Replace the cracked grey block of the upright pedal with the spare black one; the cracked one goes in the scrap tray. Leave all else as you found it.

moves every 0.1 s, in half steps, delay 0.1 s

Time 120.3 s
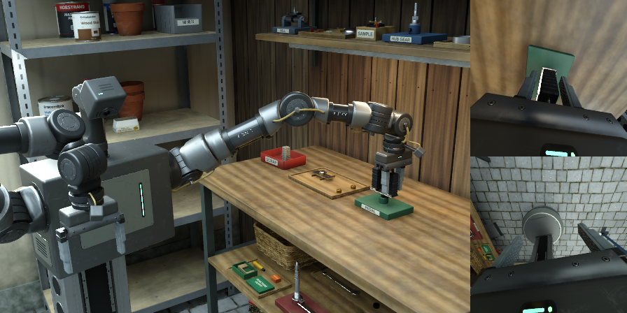C518 R423635493500600500425500434110e369560460 L617652624500600499413500451045e542583619

L498442499e498496483
L499438497e497494485
L500438500e496492491
L495448509e494492494
L490460517e491484504
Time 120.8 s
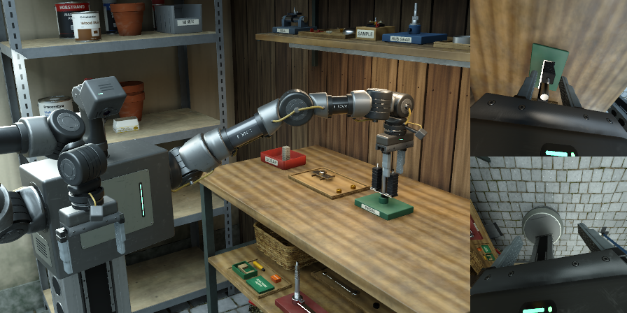C518 R423635493500600500425500434110e369560460 L617637623500600499413500451045e542581616

L478478540e481468522
L464492565502498501503
L453502584
L449506591
L450516594500500500500
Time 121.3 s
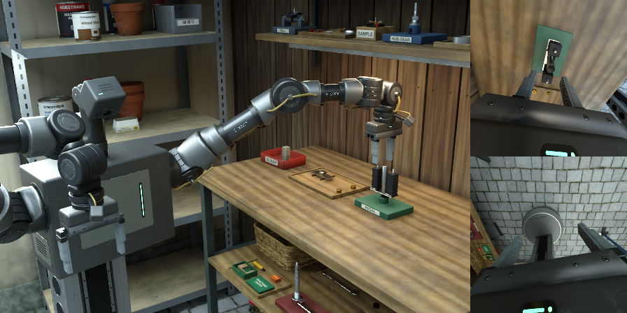C518 R423635493500600500425500434110e369560460 L610631637500600500413500450048e536572623

L450526594
L449534591
L450540589
L451542587
L453542588
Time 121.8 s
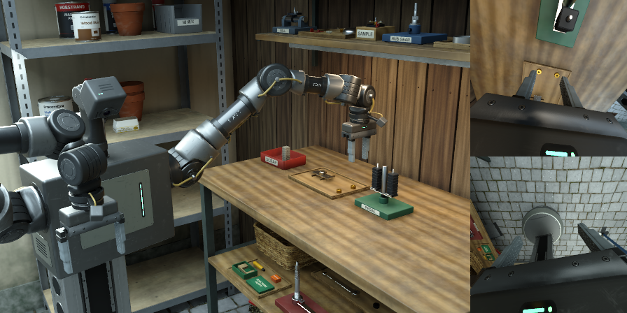C518 R423635493500600500425500434110e369560460 L597639662500600500413500450048e527565642

L453542588
L454540587
L451540587e475516562
L452540586500498500500
L454540582
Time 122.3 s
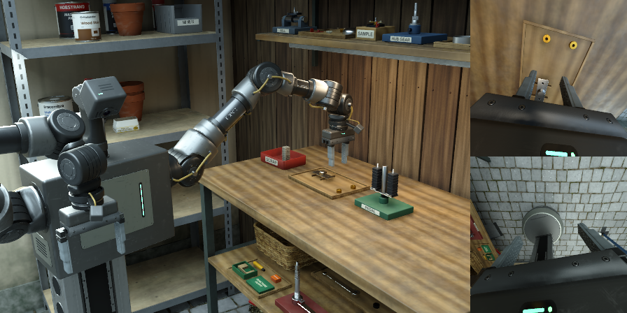C518 R423635493500600500425500434110e369560460 L584650685500600500413500450048e520567659

L461534574
L471524552
L483514531
L492506514
hold
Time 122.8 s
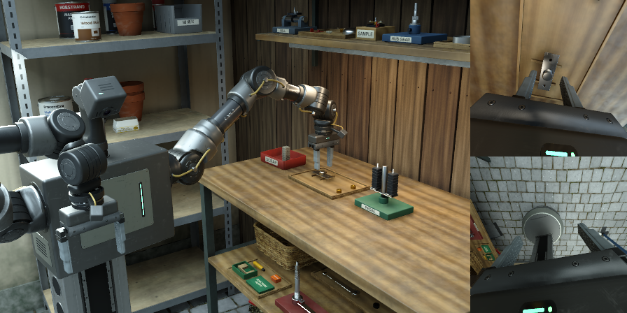C518 R423635493500600500425500434110e369560460 L575658702500600499414500449048e516572669

hold
hold
L498498499
L498500499
L500506500
L502516501
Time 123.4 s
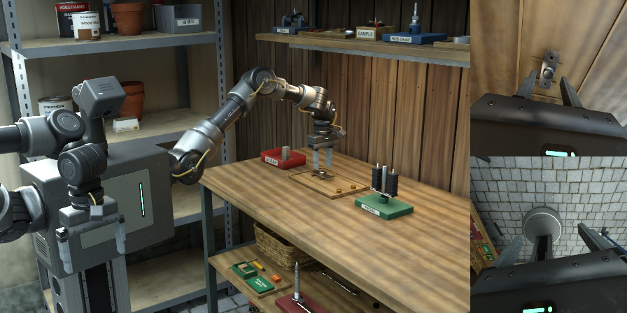C518 R423635493500600500425500434110e369560460 L575659703500600500414500449048e516572669

L502530501
L502538501
L500532500
L500520500
L498510499
